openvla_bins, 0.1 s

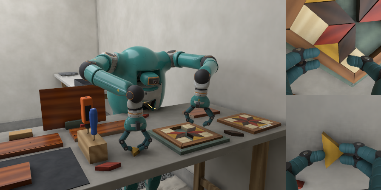R -29 226 953, 0 98 20, 96 -6 26, 23, tips 0 -22 130, 12 17 131, -12 18 131. L 268 143 1129, -3 97 23, -91 -12 40, 45, tips 0 31 129, 12 -30 131, -12 -30 131. Base. Camera 432, -1 -98 -21

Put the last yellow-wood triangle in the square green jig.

128 123 127 128 129 128 16 128 129 128 128 127 128 128 128 128 140 127 127 128 104 122 91 128 128 128 128 128 128 128 128 128 128 128 128
